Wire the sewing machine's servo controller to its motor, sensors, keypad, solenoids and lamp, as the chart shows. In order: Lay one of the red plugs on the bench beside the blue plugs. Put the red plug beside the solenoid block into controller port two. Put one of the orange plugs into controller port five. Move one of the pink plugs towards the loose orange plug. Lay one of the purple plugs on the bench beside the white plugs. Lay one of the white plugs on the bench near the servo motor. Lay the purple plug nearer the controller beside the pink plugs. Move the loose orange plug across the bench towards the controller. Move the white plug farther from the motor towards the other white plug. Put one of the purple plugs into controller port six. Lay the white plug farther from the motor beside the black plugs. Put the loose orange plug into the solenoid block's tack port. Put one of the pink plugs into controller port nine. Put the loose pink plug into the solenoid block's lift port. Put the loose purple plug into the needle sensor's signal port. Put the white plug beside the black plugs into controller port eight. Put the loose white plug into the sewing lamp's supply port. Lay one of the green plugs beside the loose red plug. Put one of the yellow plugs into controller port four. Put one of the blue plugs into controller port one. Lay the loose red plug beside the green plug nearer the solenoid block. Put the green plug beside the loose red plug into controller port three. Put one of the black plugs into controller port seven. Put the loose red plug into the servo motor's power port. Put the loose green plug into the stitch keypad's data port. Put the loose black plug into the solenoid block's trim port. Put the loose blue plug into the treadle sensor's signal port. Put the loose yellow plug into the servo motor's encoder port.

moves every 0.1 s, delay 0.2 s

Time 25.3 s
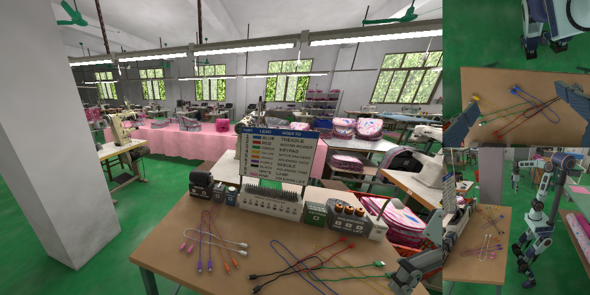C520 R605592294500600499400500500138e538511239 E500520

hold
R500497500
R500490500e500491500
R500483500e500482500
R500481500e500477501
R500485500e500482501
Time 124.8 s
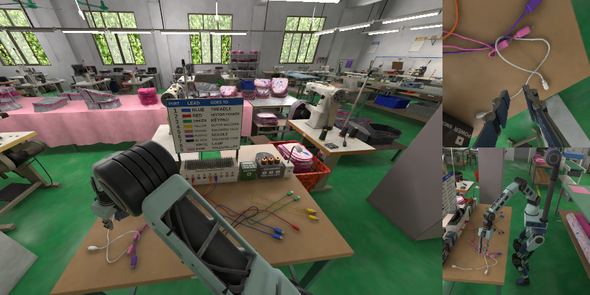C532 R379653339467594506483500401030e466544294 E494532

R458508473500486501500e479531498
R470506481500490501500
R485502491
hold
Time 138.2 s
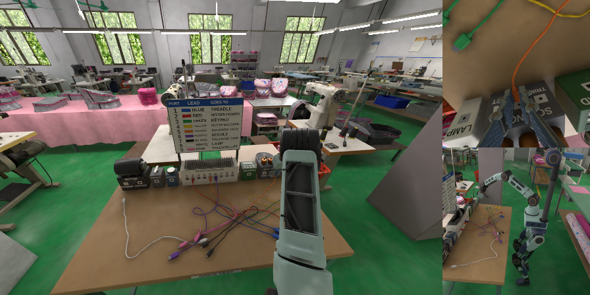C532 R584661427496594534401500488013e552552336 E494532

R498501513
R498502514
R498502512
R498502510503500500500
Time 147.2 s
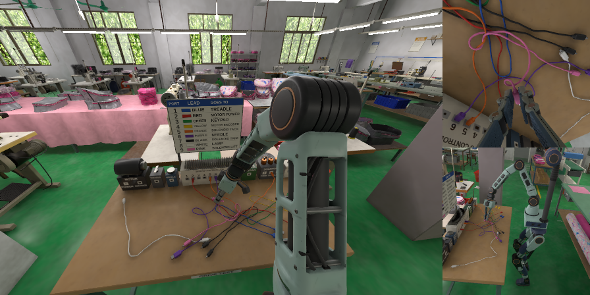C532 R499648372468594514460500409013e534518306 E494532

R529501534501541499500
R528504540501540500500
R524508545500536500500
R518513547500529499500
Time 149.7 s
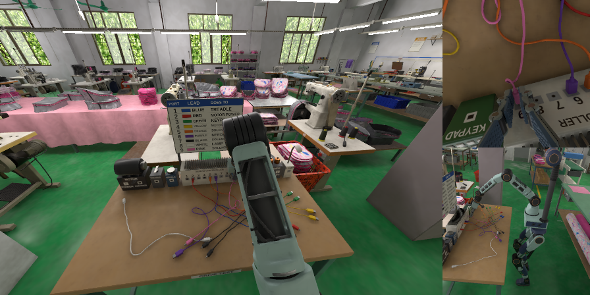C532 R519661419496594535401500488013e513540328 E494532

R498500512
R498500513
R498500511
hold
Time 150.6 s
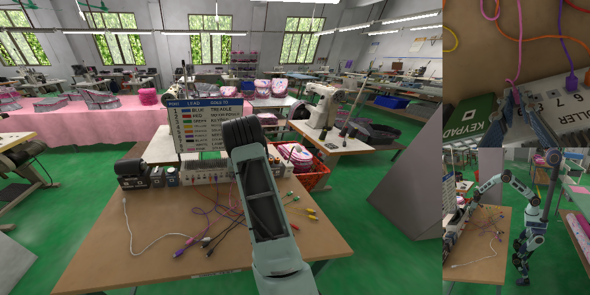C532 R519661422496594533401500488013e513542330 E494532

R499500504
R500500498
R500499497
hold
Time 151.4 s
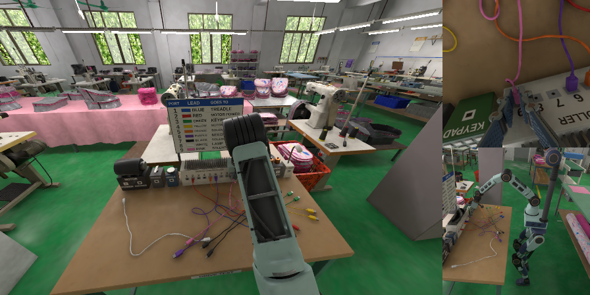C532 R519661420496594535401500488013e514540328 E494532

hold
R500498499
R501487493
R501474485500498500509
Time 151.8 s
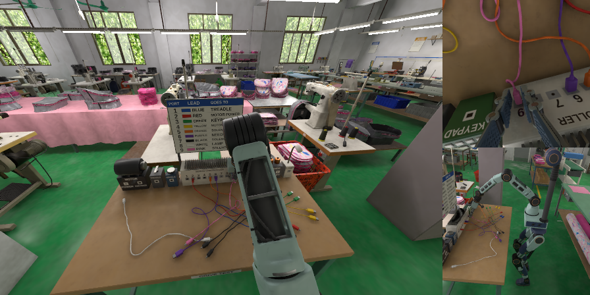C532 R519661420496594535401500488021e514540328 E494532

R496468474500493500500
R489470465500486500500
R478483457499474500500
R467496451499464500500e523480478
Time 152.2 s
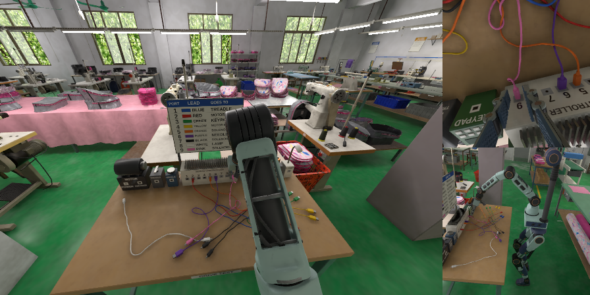C532 R519652414494593535401500484030e515532321 E494532

R462502448499458500500
R461503447499457500500
R461503448499458500500
R460503447499457500500
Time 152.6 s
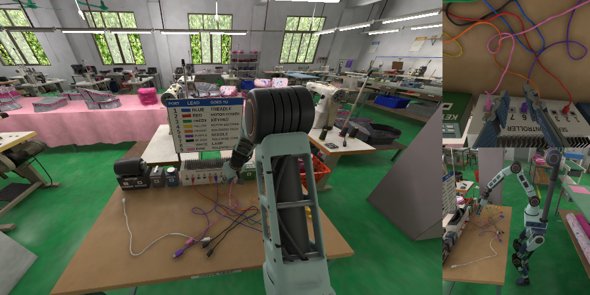C532 R506647393479593529420501439030e525521310 E494532

R461503448499457500500
R462505448499457500500
R461508447498458500500
R461510446498458500500e490504506
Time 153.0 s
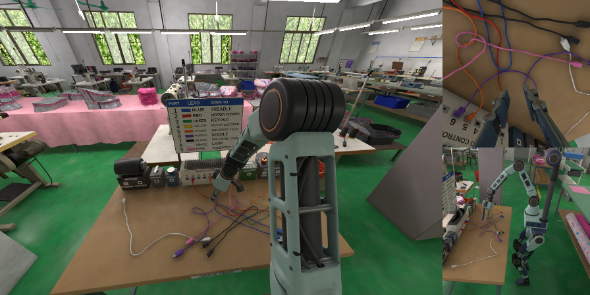C532 R488649368467594508480501402030e529518306 E494532

R463513448499459500500e486506509
R465514452500461501500e485508511
R472512460499468501500
R481508473499478500500
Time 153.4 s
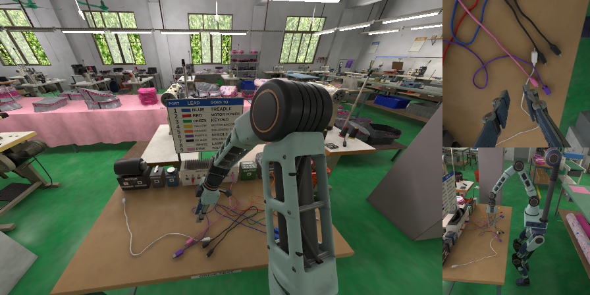C532 R474653348468594489534500406030e526520308 E494532

R490504486500489500500
hold
hold
hold
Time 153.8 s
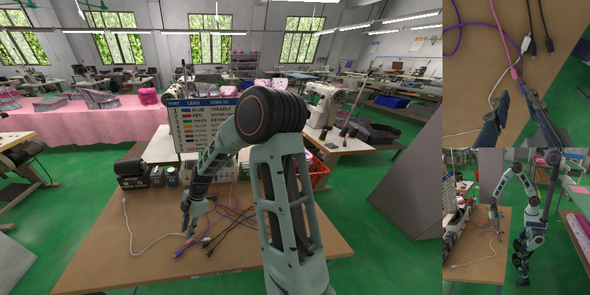C532 R465657335474594478565500424030e521522311 E494532

R500500500
hold
R501508501500500500496
R504521503
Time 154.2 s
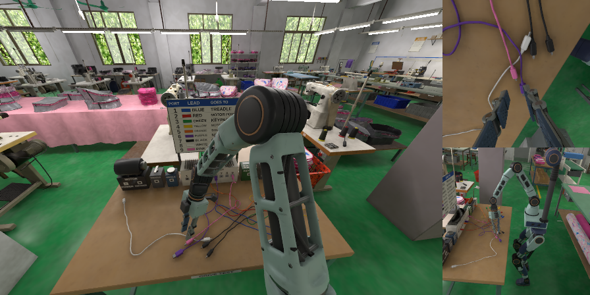C532 R465657335474594478565500424030e521522311 E494532

R505528503
R505527502
R502523501
R501520501
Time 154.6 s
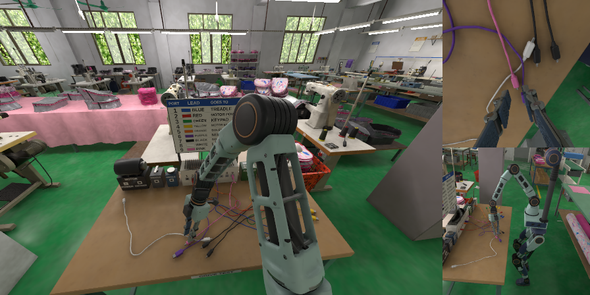C532 R466665336474594478565500424026e520527316 E494532

R500514500
R500506500
hold
hold
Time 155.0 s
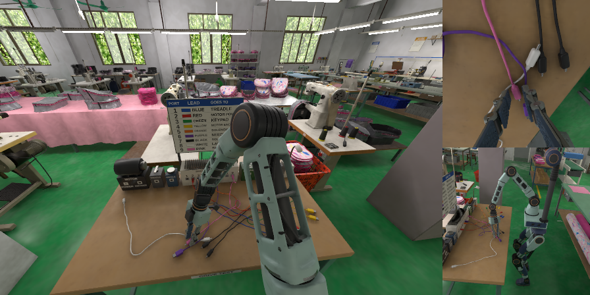C532 R467673336474594478565500424026e520532323 E494532

hold
hold
hold
R500501500
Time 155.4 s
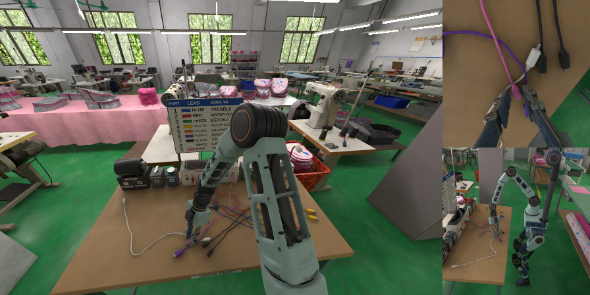C532 R467673336474594478565500424026e519532323 E494532

R500502500500500500474
R500502500
hold
hold
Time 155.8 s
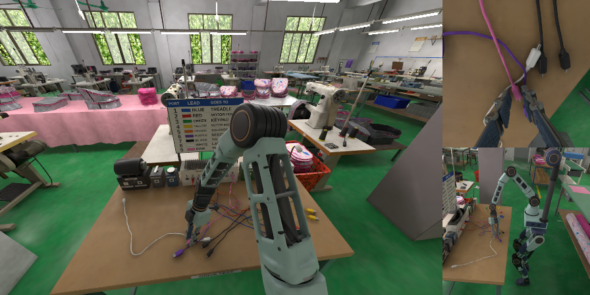C532 R467673336474594478565500424019e519532323 E494532

hold
hold
hold
hold
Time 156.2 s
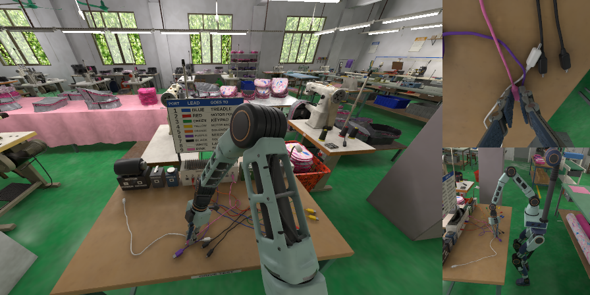C532 R467673336474594478565500424013e519532323 E494532

R501487501500502500500
R503472503500507500500
R511462507500520500500
R519460513499533500500
R529462519500539501500
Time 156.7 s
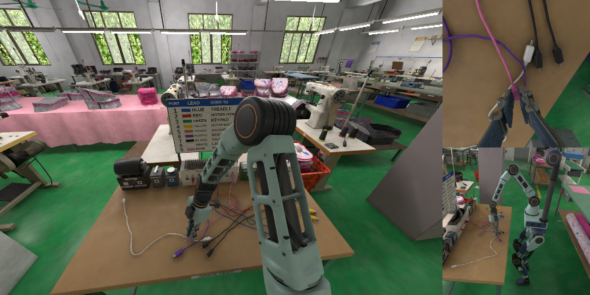C532 R468665337472594481558500418013e521528319 E494532

R537467523500539500500
R546478527501534500500e511483468
R554488530501529500500
R558496531502525499500
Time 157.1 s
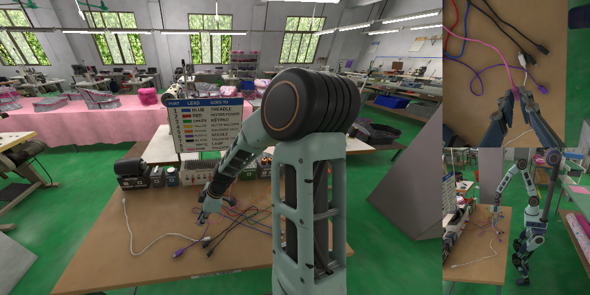C532 R481650346466594499505501400013e529516301 E494532

R559499532502522499500
R559500531502521499500
R559500531502521498500
R559500531503521498500
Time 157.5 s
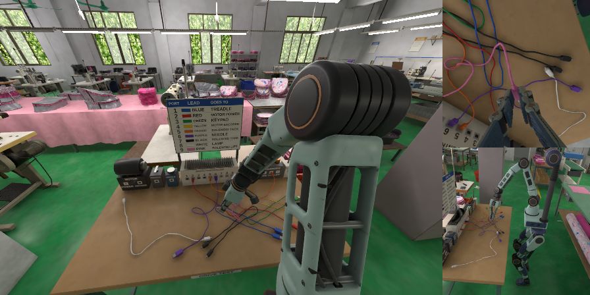C532 R506648359468594514469504405013e535513296 E494532

R559500531503521498500
R559500530502521498500
R558500530502521497500
R558500530502521497500
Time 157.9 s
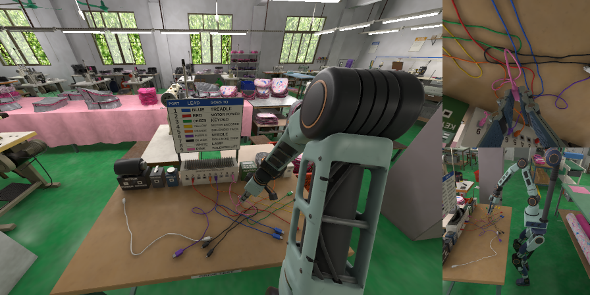C532 R535648374477594527438507422013e543515300 E494532

R558500531502521497500
R558500530502521497500
R557499531502521497500
R556500532502521497500e499516524
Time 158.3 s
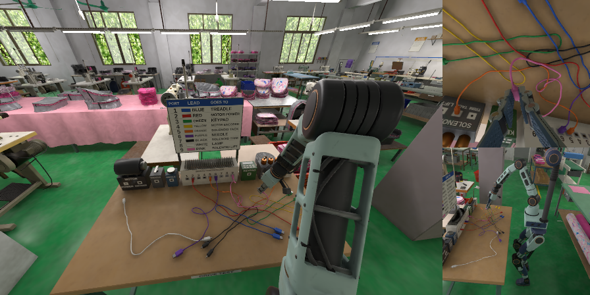C532 R557648386488593534419511442013e545518304 E494532

R554503534501520498500e498520529
R546506538501518498500
R539509541501516498500
R530512540501513499500
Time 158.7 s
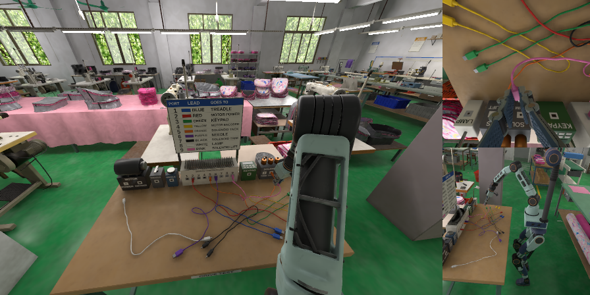C532 R583649402503593536405514472013e546529319 E494532

R523515536501511499500
R512517528501506499500
R502516519501502500500
R499510509
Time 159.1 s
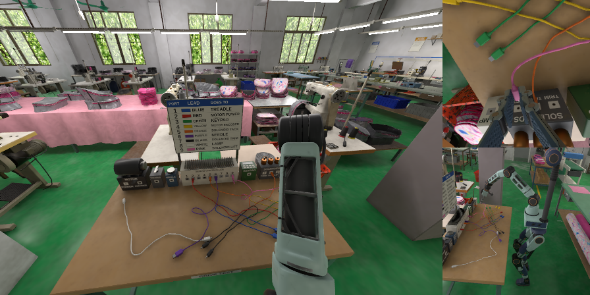C532 R593654416509593535402515487013e547540329 E494532

R499504503501500500500
hold
hold
hold
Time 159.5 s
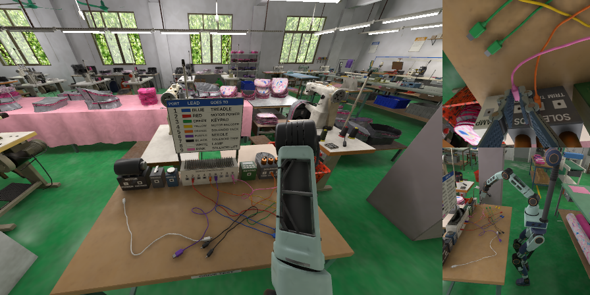C532 R594658420510593536402515488013e547546333 E494532

R502500509
R504501518
R503503518
R501504514
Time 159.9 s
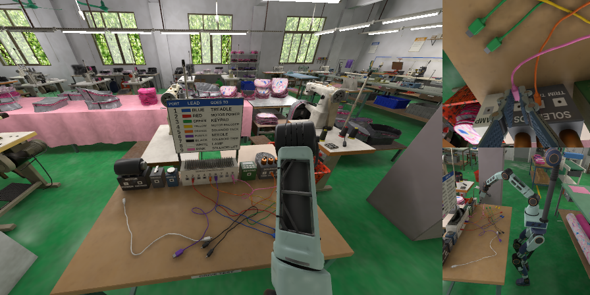C532 R594658423510593535402515488013e548547334 E494532

R500503510
R500504507
R500502506
R500501505
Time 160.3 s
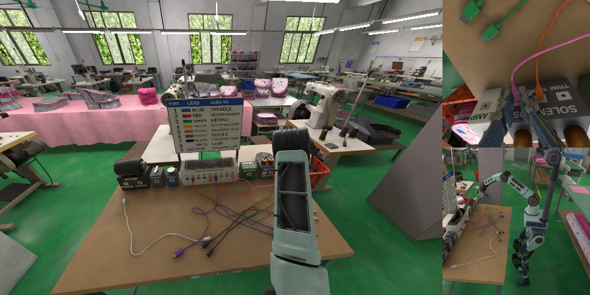C532 R595659428510593535402515488013e548553337 E494532

hold
R499499503
hold
hold
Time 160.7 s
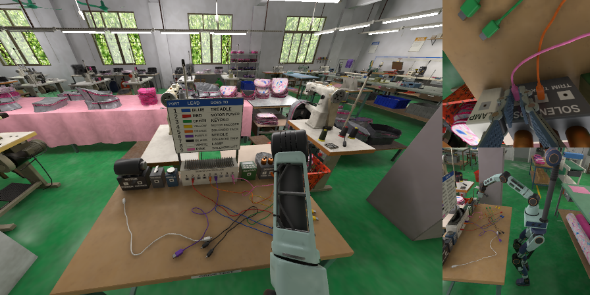C532 R595660430510593535402515488013e548555338 E494532

R499499506
R498500509
R498500512
R498500513
R498500512
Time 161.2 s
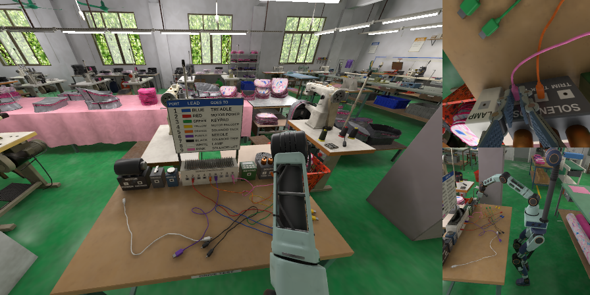C532 R595660431510594534402515488013e548556339 E494532

hold
hold
R499500503
R500500498
R500499497
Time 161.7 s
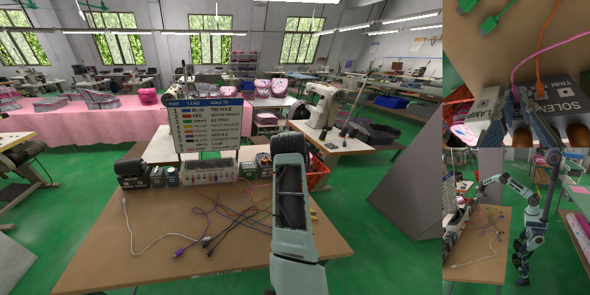C532 R595660432510594534402515488013e548557340 E494532

hold
R500499498
hold
R500499498500500500510
R500499497500500500508
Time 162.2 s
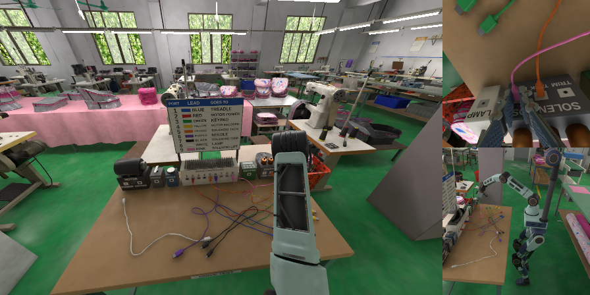C532 R595660431510593536402515488013e548555338 E494532

hold
hold
R500498499
R499487493
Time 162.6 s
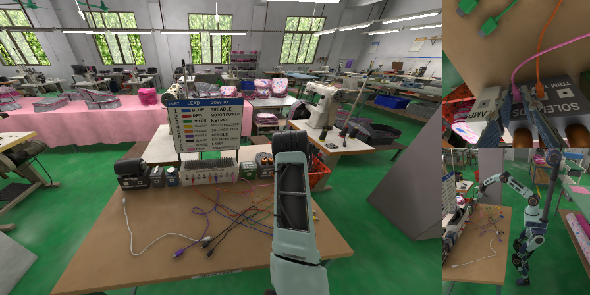C532 R595660431510593536402515488021e548555338 E494532

R497475486500499500513
R489468477500497500500
R479470470499493501500
R464482465499486501500e491463472
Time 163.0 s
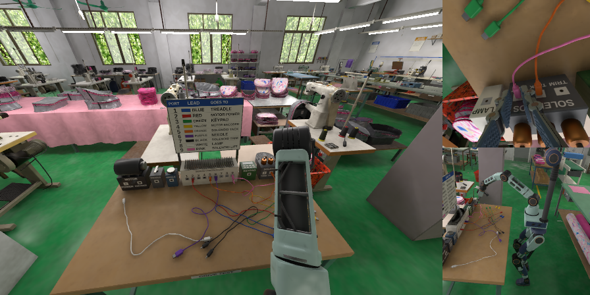C532 R594653426510593536402515487027e546545333 E494532

R452494462499480502500
R446501462498478502500
R445502461498477502500
R445503461498476502500
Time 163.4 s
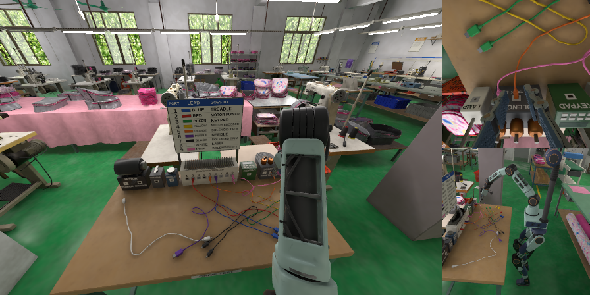C532 R580646413502593537406514469034e544533323 E494532

R445502462498476502500
R445502461498476502500
R446502461498477502500
R446503462498477502500
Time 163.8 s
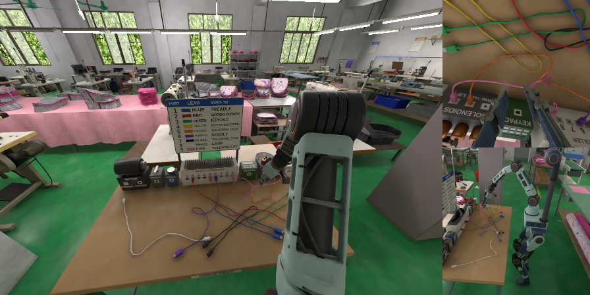C532 R556647396488593534422512439034e544523311 E494532

R445503462498477502500e491491487
R445502462497477502500
R444502460497477501500
R445502460498477501500
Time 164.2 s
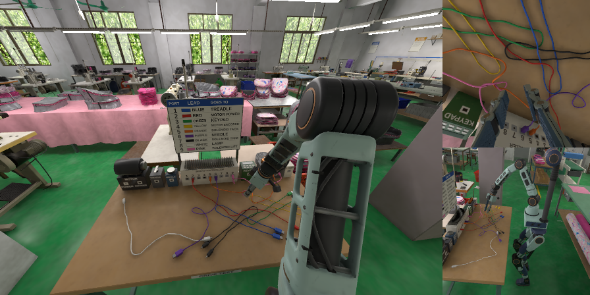C532 R530648377475594525450509414034e541516302 E494532

R446502462498477501500
R445503462497476501500
R445504461497477501500
R446506460498477501500
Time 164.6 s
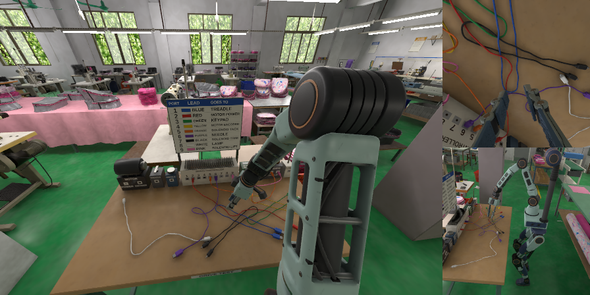C532 R507649360468594512483506402034e536514299 E494532

R447507461498477501500
R446509461498477500500
R447509462498478500500
R447509462498478500500
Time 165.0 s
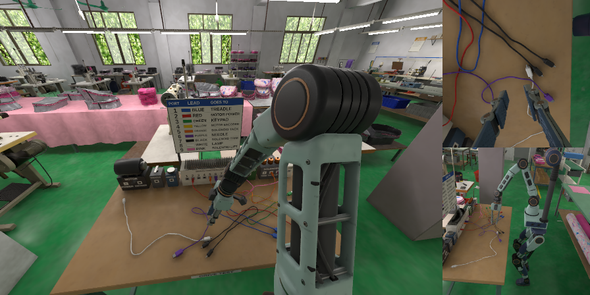C532 R486651345466594499513504401034e531514299 E494532

R451509465498479500500
R460507471498483500500
R473504480499489501500
R487502490500494501500
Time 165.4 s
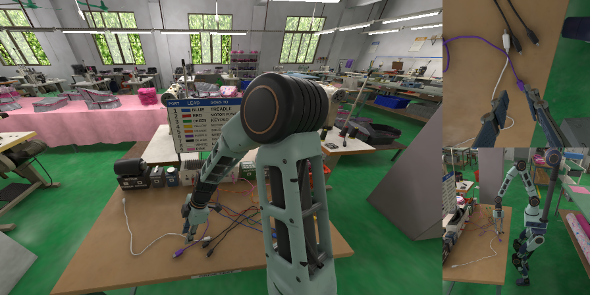C532 R462656327471594484548500412034e519519305 E494532

hold
R500500501
hold
R500503500
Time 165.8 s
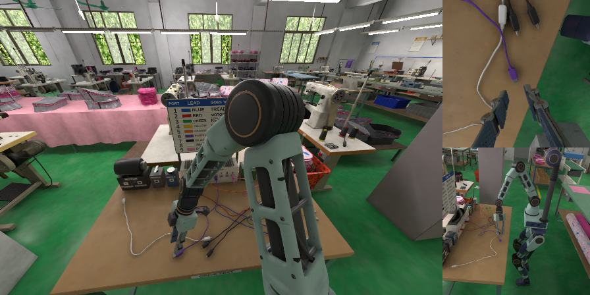C532 R457657323472594482555500416034e517519305 E494532

R502515502500498500500e494508512
R504528504500496500500
R504531504499497500500
R503528502500498500500
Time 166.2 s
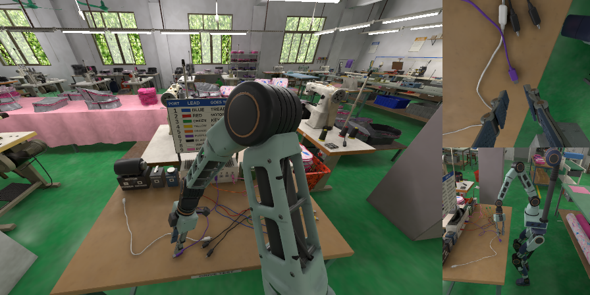C532 R457659324472594481556500417034e516521308 E494532

R502523501
R501519500
R501511500
hold
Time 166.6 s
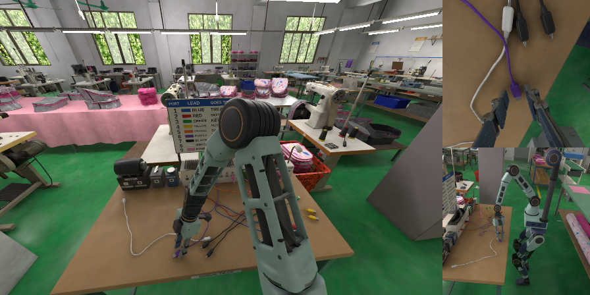C532 R458672325472594480559500419034e514529318 E494532

hold
R499500499
R498499499
hold
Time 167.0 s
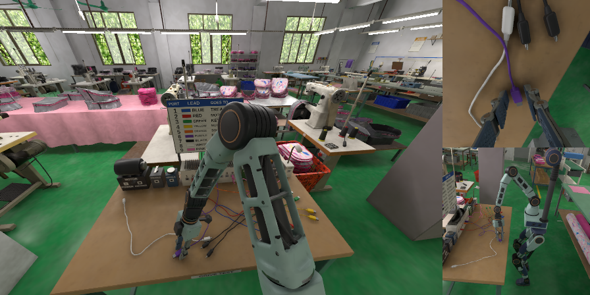C532 R458674325472594480559500419034e513531320 E494532

hold
R500500500500500500466
hold
hold
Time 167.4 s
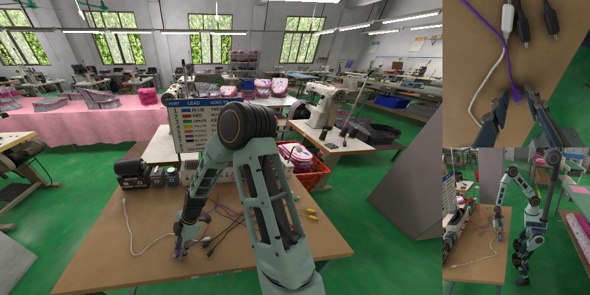C532 R458674325472594480559500419034e513531319 E494532

hold
hold
hold
hold
